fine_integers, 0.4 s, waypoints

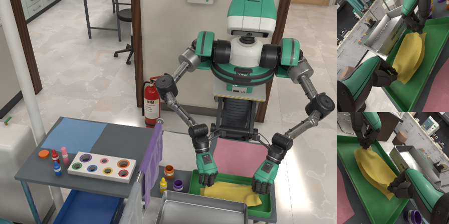R 645 -95 56, 1 2 -100, 87 49 2, 0, tips 14 48 123, 22 47 125, 6 53 127, -13 47 122, -28 49 110. L 642 99 54, 1 0 -100, -86 50 -1, 0, tips 15 -46 124, 23 -57 127, 2 -48 124, -13 -47 121, -28 -49 110. Base. Camera 1622 -86 1115, -79 -15 -59, -19 98 1
64472,-9489,5606,-15750,-27098,-360,0,1357,4817,12279,2208,4715,12465,589,5319,12735,-1257,4707,12165,-2768,4861,10951,64184,9950,5370,-15630,27180,-92,0,1522,-4600,12358,2262,-5668,12719,213,-4817,12384,-1294,-4740,12118,-2793,-4904,10962,0,0,0

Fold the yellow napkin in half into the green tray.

64275,-9528,7006,-15777,-27153,-352,0,2157,8609,9778,1726,2359,11141,479,3669,11785,-1257,4700,12166,-2761,4857,10951,63988,9911,6770,-15788,27114,-96,0,2177,-8601,9699,1851,-2644,11238,484,-3954,11857,-1291,-4724,12110,-2747,-4993,10959,13,-54,-1
